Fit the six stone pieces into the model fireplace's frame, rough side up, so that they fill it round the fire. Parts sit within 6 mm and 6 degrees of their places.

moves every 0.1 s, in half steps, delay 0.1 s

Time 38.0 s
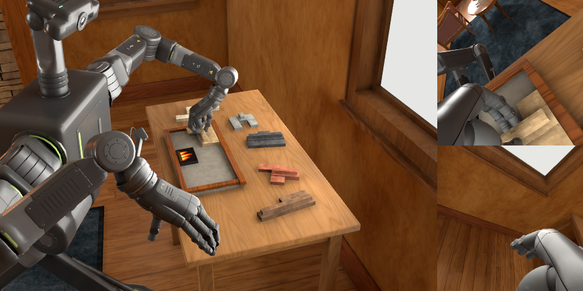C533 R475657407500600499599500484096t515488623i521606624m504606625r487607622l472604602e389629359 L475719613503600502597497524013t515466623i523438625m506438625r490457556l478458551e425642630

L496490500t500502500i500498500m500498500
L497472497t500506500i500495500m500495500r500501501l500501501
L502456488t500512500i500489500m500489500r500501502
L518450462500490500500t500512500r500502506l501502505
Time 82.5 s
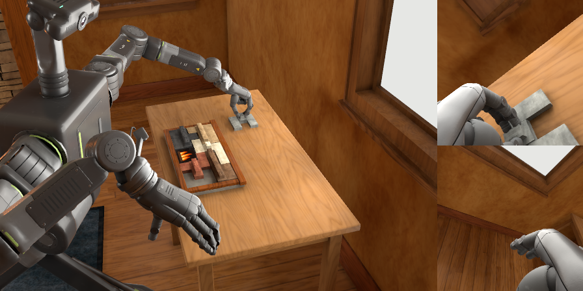C533 R475657407500600499599500484096t515488623i521606624m504606625r487607622l472604602e390629359 L512723645500600500403499475010t515466623i524441625m507440624r490459562l479461556e413642632

Lr500500497l501499498
Lt503474489l501499498
Lr499499497l500499498
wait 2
L497486497r500499498l500499499
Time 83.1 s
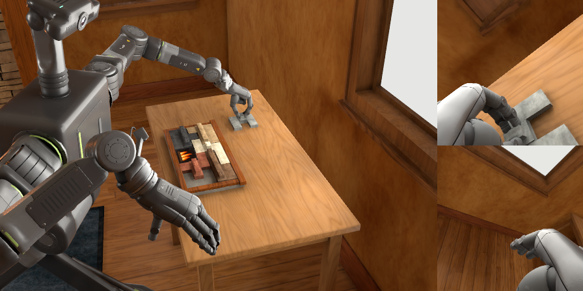C533 R475657407500600499599500484096t515488623i521606624m504606625r487607622l472604602e390629359 L512723645499600500403499475010t515466623i524441625m506440624r490459558l479459552e413642632

L497466497
L495440493
L490424482500496500500
L480434459500480500500
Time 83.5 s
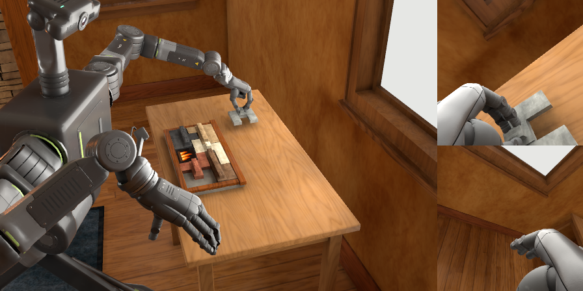C533 R476657408500600499599500484096t515488623i521606624m504606625r487607622l472604602e390629359 L512714644499600500403499474010t515466623i524440625m506440624r490458556l478458551e410641632

L473456438500462500500
L473478431500450500500
L475490430500444500500
L475498432499442498500
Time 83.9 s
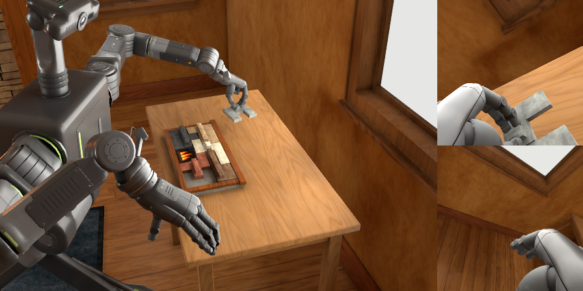C533 R475657407500600499599500484096t515488623i521606624m504606625r487607622l472604602e389629359 L507706632499600500415499448010t515466623i524441625m506440624r490458556l478458551e404640632

L476498434499440498500
L475500437498442501500
L475502437498442501500
L476502439498442501500
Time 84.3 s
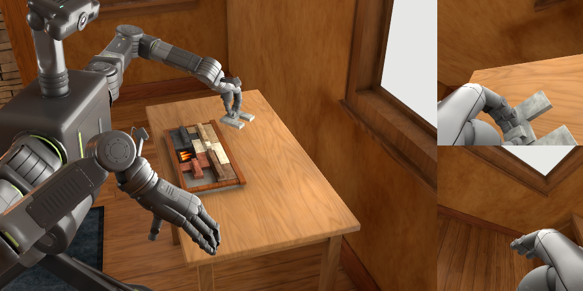C533 R475657407500600499599500484096t515488623i521606624m504606625r487607622l472604602e390629359 L502706618501600500444500417010t515466623i524441625m506440624r490458556l478458551e411641632

L477502440498440501500
L477502442499440503500e616506472
L476502443499442503500e613504465
L478498444498442501500e607502461
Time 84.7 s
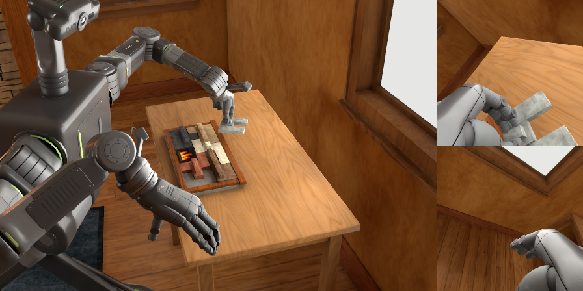C533 R475657407500600499599500484096t515488623i521606624m504606625r487607622l472604602e390629359 L498706606501600500485500401010t515466623i524441625m506440624r490458556l478458551e425642630

L476502445499442503500e602504458
L476502445499442503500
L478502444498442501500
L478502444496442502500
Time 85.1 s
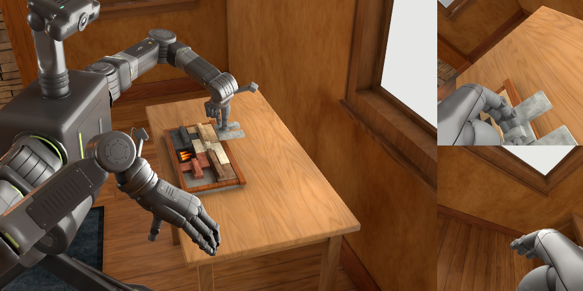C533 R475657407500600499599500484096t515488623i521606624m504606625r487607622l472604602e390629359 L494706594501600500528500404010t515466623i524440625m506440624r490458556l478458551e439642624

L476502445496442502500e577494452
L476500445498442501500e573488451
L478498444500442500500e565482455
L476500443498442501500e561476454
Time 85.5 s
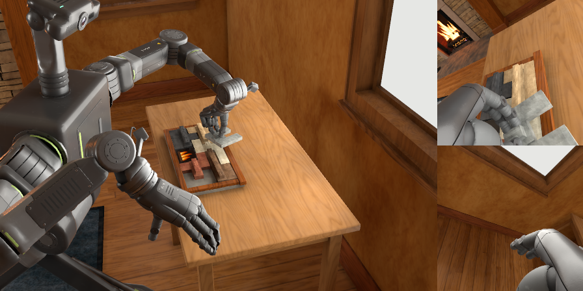C533 R475657407500600499599500484096t515488623i521606624m504606625r487607622l472604602e389629359 L490706582501600500565499424010t515466623i524441625m506440624r490458556l478458551e449641619

L478500444498442501500e554474457
L477500442498440501500e550484459
L477500440500442500500
L474500439499442498500
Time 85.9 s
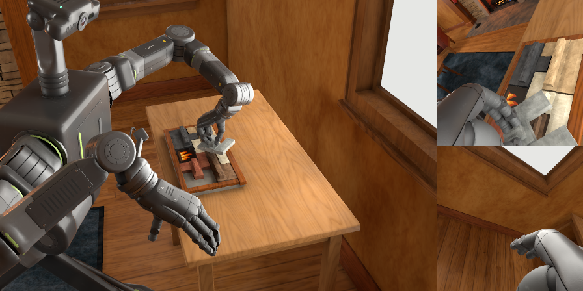C533 R475657407500600499599500484096t515488623i521606624m504606625r487607622l472604602e389629359 L485706570501600500591499459010t515466623i524440625m506440624r490458556l478458551e455637614

L473500438497442499500
L472500434498442501500
L472500429498442501500
L471506428497448499500
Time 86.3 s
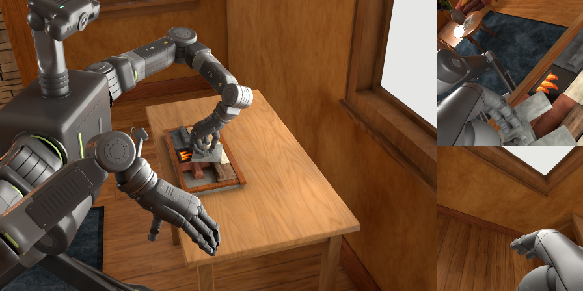C533 R475657407500600499599500484096t515488623i521606624m504606625r487607622l472604602e389629359 L480706556501600501600499500010t515466623i524440625m506440624r490458556l478458551e457638613

L472514429497458499500t504475490i497513495r500499499l500500499
L480524448498476501500
L487534469500490500500
L493526488499498498500
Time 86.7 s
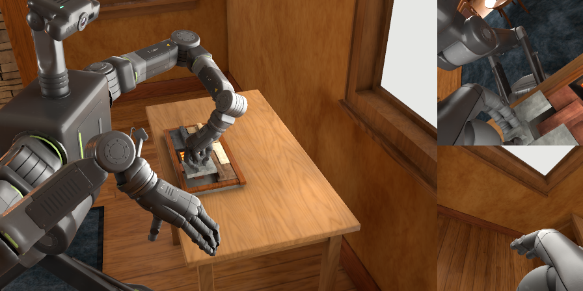C533 R475657407500600499599500484096t515488623i521606624m504606625r487607622l472604602e389629359 L476709543500600501597500525010t515465623i523440625m506440624r490457555l478458551e460640611

L495512498
L496502502
hold
hold
hold
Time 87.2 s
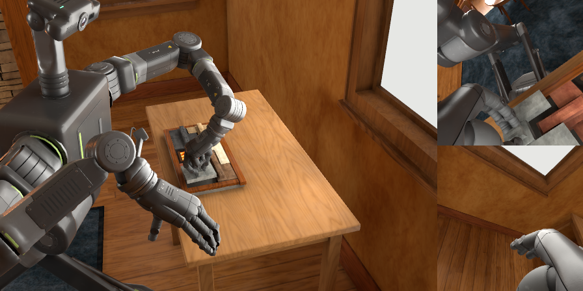C533 R475657407500600499599500484096t515488623i521606624m504606625r487607622l472604602e389629359 L475712542501600500597499525010t516465623i523440625m506440624r490457555l478458550e461641610

hold
L497500503
hold
L499500503
hold
Lt502476490
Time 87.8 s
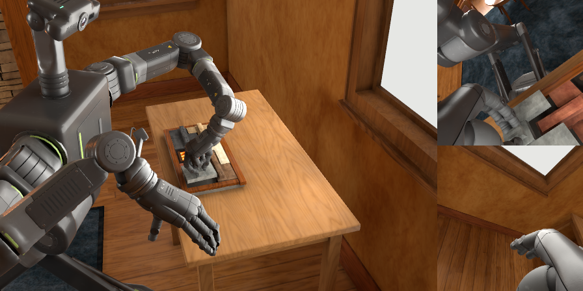C533 R475657407500600499599500484096t515488623i521606624m504606625r487607622l472604602e389629359 L476712542501600500597499525010t516465623i523440625m506440624r490457555l478458550e460641610

L496500502503500501500
L496504502505504502500
L496506502506506504500
L496508502507506506500
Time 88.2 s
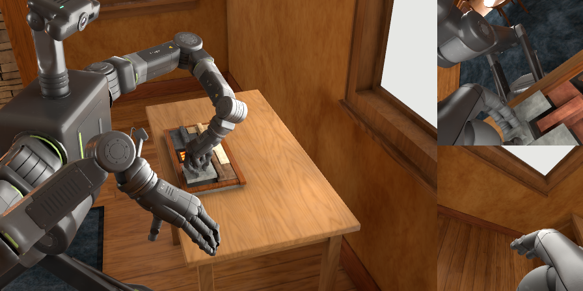C533 R475657407500600499599500484096t515488623i521606624m504606625r487607622l472604602e389629359 L476713542500600502597499524010t515465623i523440625m506440624r490457555l478458550e461641609

L498508501506504504500
L499510503
L496512502
L494510502
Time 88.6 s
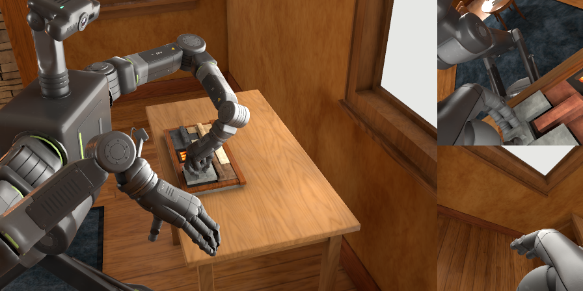C533 R475657407500600499599500484096t515488623i521606624m504606625r487607622l472604602e389629359 L476715542498600505598501521010t515465623i523440625m506440624r490457555l478458550e464642607

L496510502
L498510501
L498510501
hold
